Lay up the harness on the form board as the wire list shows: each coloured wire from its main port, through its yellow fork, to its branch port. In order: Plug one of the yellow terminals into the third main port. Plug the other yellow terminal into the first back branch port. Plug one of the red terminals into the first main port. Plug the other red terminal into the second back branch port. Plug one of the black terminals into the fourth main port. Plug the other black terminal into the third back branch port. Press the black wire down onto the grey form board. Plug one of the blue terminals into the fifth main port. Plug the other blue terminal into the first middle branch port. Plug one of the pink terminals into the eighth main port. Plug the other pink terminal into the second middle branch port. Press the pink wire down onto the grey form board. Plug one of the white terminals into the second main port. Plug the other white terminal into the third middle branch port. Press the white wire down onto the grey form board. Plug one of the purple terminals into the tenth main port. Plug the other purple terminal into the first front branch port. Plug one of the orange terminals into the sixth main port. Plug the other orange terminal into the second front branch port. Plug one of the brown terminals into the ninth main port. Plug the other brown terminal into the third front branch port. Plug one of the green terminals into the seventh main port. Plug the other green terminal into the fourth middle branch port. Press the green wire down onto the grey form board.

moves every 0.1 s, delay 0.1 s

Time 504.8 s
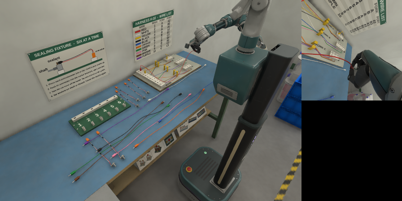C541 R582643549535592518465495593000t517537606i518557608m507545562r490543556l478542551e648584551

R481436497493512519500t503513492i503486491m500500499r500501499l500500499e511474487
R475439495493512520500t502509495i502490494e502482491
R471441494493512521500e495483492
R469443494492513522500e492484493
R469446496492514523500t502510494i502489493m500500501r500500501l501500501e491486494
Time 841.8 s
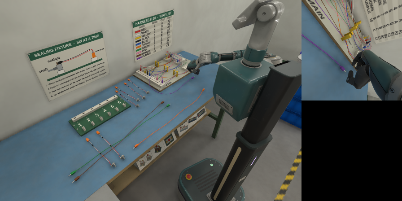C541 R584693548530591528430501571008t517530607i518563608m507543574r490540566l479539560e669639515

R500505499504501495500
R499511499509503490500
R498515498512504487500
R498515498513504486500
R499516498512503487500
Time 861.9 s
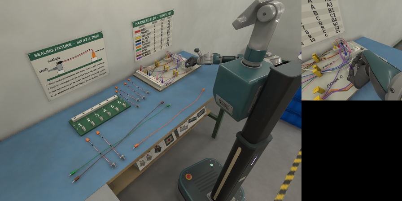C541 R571690572431571514516497599000t517536606i518557608m507545562r490544556l478543551e675645510

Rt502517490i504483488l501499500
Rt502519488i504481486
R500500499t503522486i505479484
R500498499
R500497499
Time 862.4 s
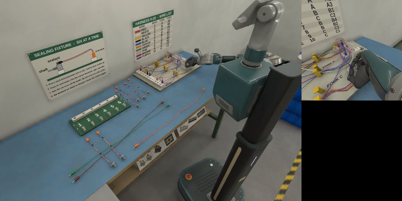C541 R571690572431571514516497599000t517536606i519557609m507545562r490544556l478542551e675645510

R499496499t502518489i504481487
R499498500t502514492i503485490m500500499r500500499l500501499
R499500500t501509495i502489493
R499502499
R500502498
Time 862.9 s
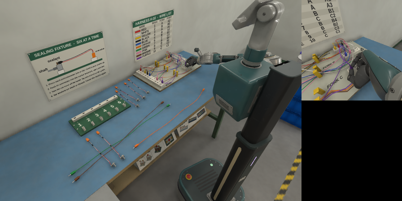C541 R571690573431571514516497599000t517536606i518556609m507545562r490544555l478543550e675645510

R500502498
hold
hold
R499501499
R499502499
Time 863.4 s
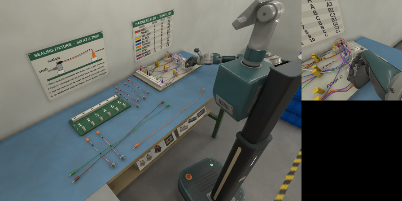C541 R571691573431571514516497599000t517536606i519556609m507545562r490544555l478543550e675645510

Rt502512493i503487491m500500501r500500501l501499501
R500499498t501510495i502489493
R500498497t502512494i503487492
R499499496t501510495i502489493
R499499496t502511494i503488492
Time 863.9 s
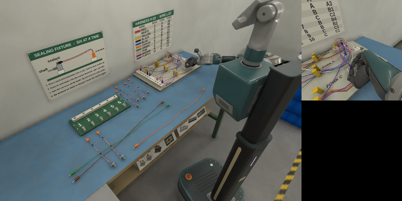C541 R571691573431571514516497599000t517536606i518556609m507545562r490543556l478542551e675645510

Rt502513493i503486491
Rt503516491i504484489
Rt503518489i504482487
Rt504520487i505480485
Rt504522485i505478483
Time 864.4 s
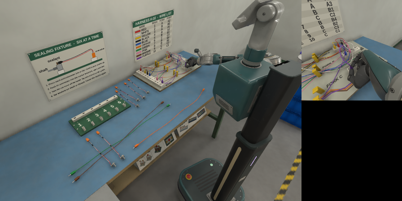C541 R571691572431571514516497599000t517536606i519557609m507545562r490543556l478542551e675645510

hold
R499501498499500500500
R500504499
R500507500
R501509500
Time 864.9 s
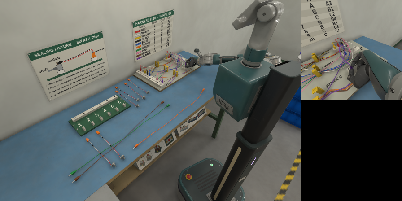C541 R571692573431571513516497599000t518536606i519557609m507545562r490543556l478542551e675646510

R501510499
R500511499e499501500
R500510498
R499508498
R500506498
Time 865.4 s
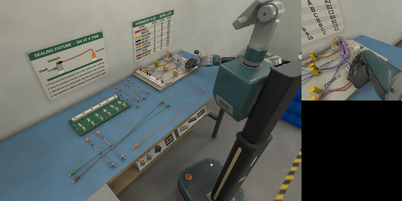C541 R572694573431571514516497599000t518536606i519557609m507545562r490543556l478542551e675646510

hold
hold
R500503498t501511494i502488493
R500500498t499500500i500499500
Rt500499500i500501500
R500499498t500498500i500502500
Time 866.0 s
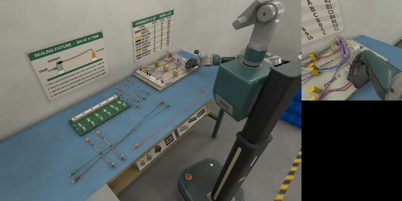C541 R572694573431571513516498599001t518535606i519557609m507545562r490543556l478542551e675646510

R504492498t500497500i500503500
R509484497t500497501i500503500
R512479497t500497500i500505499m500499504r500498503l500499503
R511480497i499504499m500498507r500499503
R507487498t499499500i499502499m500498507r500498506l501498506
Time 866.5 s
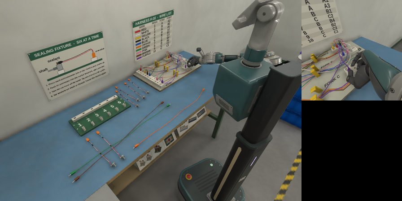C541 R576687572431571513516498599007t518532606i518563608m507544566r490542558l478541553e680642509

Rm499499507
Rr500500504l500500503
R499499499m500501503r500500502l500500502
Rm500501502r500500502l500500502
R500490498t500499500
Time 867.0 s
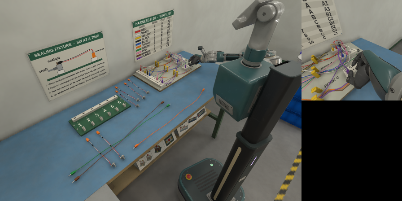C541 R577686572431571513516498599008t517531606i518564608m506544573r490541564l478539558e680641509

R501475497r500500502
R499459490500499500500r500499501e507481502
R494451479501497498500r500499501e504477504
R484458465501494495500
R473477451501491493500
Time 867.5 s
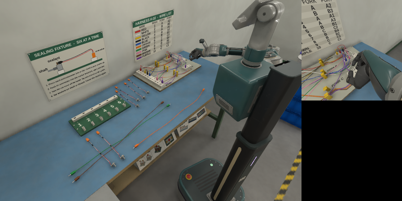C541 R574668565433573511513497599008t517530606i518564608m506544574r490540566l478539559e682633510

R465494443500490492500
R462500440500490492500e472502513
R462500440501489491500e467501514
R463501440501489491500e462501514
R463501440501489491500e456502513
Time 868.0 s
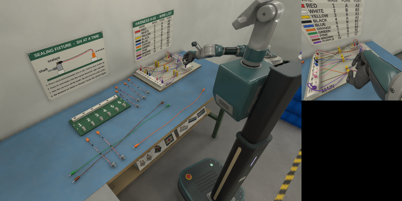C541 R556667536443582501494495600009t517530606i518564608m506544574r490540566l478539559e667634517

R463502440501489491500e451501512
R463500440501489491500e447500510
R463501440501489491500e441499506
R463500440501489492500e437498501
R463501439501489492500e436497497
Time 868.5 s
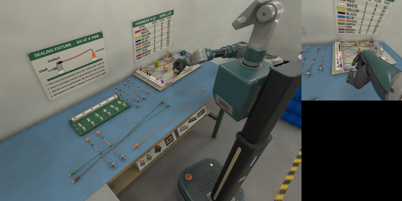C541 R538668506457590492475496597009t517530606i518564608m506544574r490540566l478539559e639634521

R463501440500489491500e433496491
R463501440500489491500e433495486
R465501443501490492500e438496482
R468501448501491493500e445495480
R477500462500493495500
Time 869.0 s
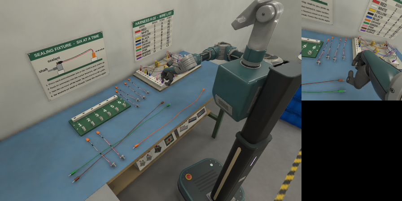C541 R520669478472595487458500591009t517530606i518564608m506544574r490540566l478539559e607632514

R489501480500497497500
hold
hold
hold
hold
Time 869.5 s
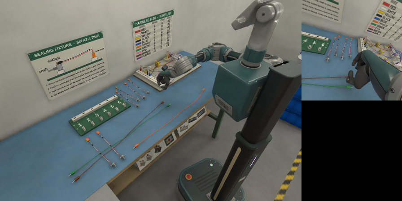C541 R517669473475596486455501589009t517530606i518564608m506544574r490540566l478539559e601631512

hold
B498503504
B490511515
B480522530
B469534545
B461541555
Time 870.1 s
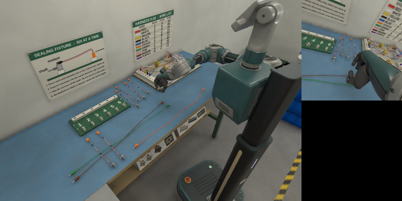C541 R509669458476596484449502586009t517530606i518564608m506544574r490540566l478539559e590631502

B456545561
B457544560
B462540555
B469532544
B479522531
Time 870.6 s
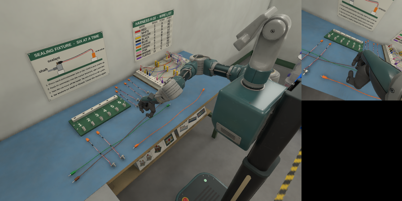C541 R492669408480596480433501574009t517530606i518564608m506544574r490540566l478539559e563631468

B490510514
hold
hold
hold
hold
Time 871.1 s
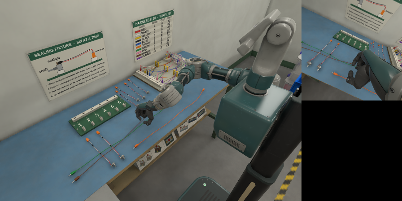C541 R491669403480596479432502573009t517530606i518564608m506544574r490540566l478539559e561631464

hold
hold
hold
hold
R500512499
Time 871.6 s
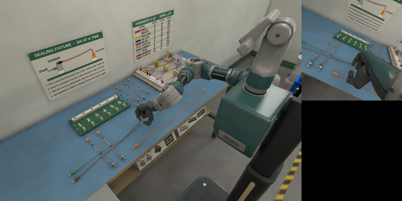C541 R491669402480596479431501573009t517530606i518564608m506544574r490540566l478539559e561631464

R500526498
R500542497
R500548497501499500500e505523497
R500546497e505521497
R500535498e503514497
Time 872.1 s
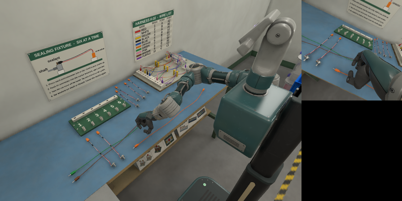C541 R491688402481596480431501572009t517530606i518564608m506544574r490540566l478539559e563641462

R501520498e502509498
Re501504499
hold
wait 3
R500500500
R501500500
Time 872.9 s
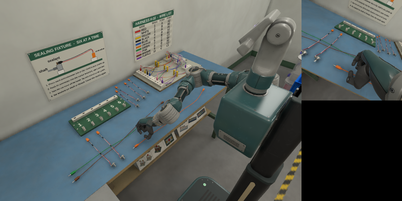C541 R491693401481596480431501572009t517530606i518564608m506544574r490540566l478539559e563643462

R501500500
hold
hold
R495506495497500503500
R490512490494500506500
R487517486491500509500
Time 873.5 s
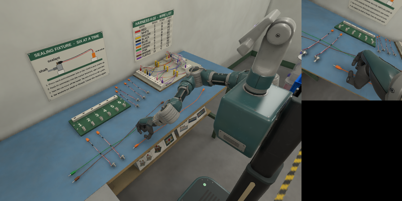C541 R490695400478595477431501572009t517530606i518564608m506544574r490540566l478539559e564646461

R486518485491501510500
R488519486492501509500
R490518489493500507500e505517494
R495516493496500504500e504510497
R498512498
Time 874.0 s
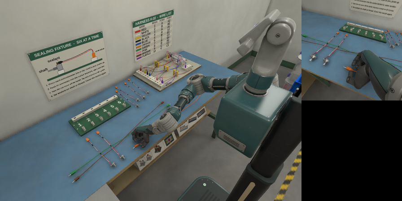C541 R483704394465587465431501572009t517530606i518564608m506544574r490540566l478539559e567656458

R500506499
hold
Ri500501500
R501502499500500500500
hold
Rt500499501
Rt500504501i500496501
R500501499
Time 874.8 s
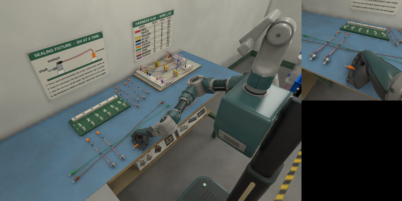C541 R483706394464587465431501572008t518531606i518564607m506544574r490540566l478539559e567656458

R500500499i500495500
Rt499503500i500495500
Ri500495500
Ri501495500
Rt500502500i500499500
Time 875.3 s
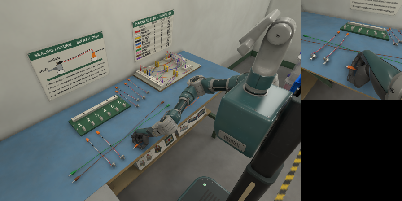C541 R483706394464587465431501572001t518535607i518558608m506544574r490540566l478539559e567656458

Rt501506495i502492495m500500499r500500499
Rt502515490i503485490m500500497r500500497l501500498
Rt502517488i504482487
Rt501513492i502486491m500500497r500500497l501501497
R500498499t501510495i502489494m500500497r500500497
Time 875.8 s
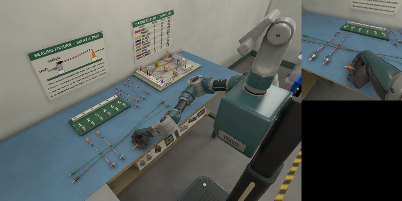C541 R483706394464587465431501572000t518536606i519557608m506544571r490540563l479540557e567656458

R500489499t501509495m500500497l500500498
R501478500m500500497r500500497l500500498
R502469505502499500500m500500497l500500498e497482509
R503466511504496499500e498474515
R506467526509491497500m500500497r500501497l500501498e505464524
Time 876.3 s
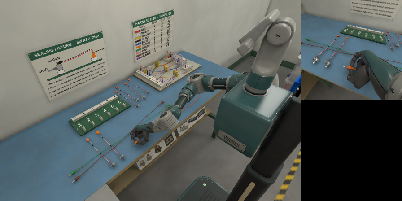C541 R484695396465588466430499571000t518536606i522556608m506544566r490540559l479540554e566650461

R510471538514486495500t501511495i499489494m500500497l500501498e513458531
R513473547518483494500e519453533
R514475549519482494500t502509495i499490494m500501498r500501499l500501498e523454530
R513475549519482493500l500501499e526454527
R513476549519482493500r499502499e527453523
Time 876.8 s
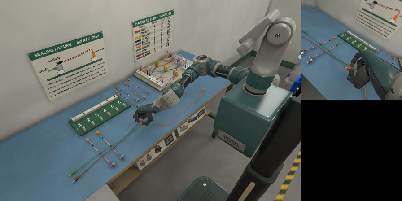C541 R491682419482597485412491547000t518536606i521556608m506545563r490542556l478542551e576628476

R513475549519482493500
R513475549519482494500
R512475549519482494500
R512476548519482493500
R512475548519482493500e529467507
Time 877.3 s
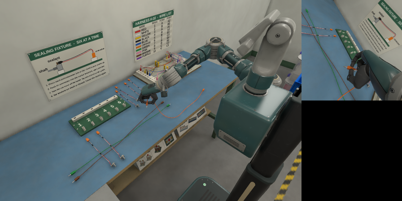C541 R498669446494599514401492514000t518536606i521556608m506545563r490543556l478542551e591608484

R513475547519482494500e529470505
R512477544517483494500
R510481536514486495500t502511494i500489493
R505489521509492497500t502510495i500490494
R502495507t502511495i500489493
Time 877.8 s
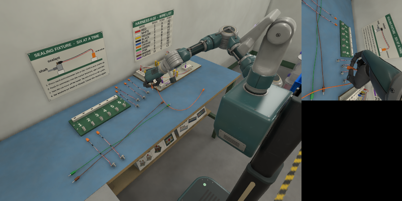C541 R504659466497593537401501488000t519535606i523555608m506545563r490543556l478542551e602597485

Rt502510495i498490493
Ri502491494
R500500498
hold
hold
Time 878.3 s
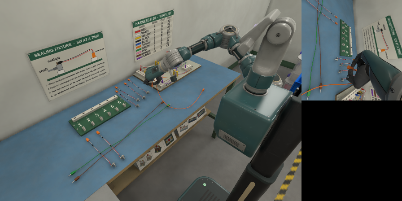C541 R504659466497593537401501488000t520535606i519555608m506545563r490543556l478542551e603597485

R499500498
hold
R500500498
hold
hold
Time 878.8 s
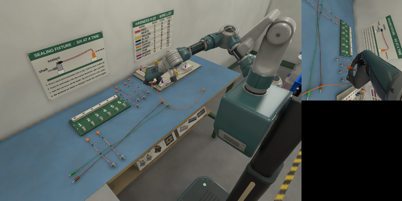C541 R504659466497593537401502488000t520535606i519555608m506545563r490543556l478542551e602597485

hold
hold
B503496500
B510488500
B519478500
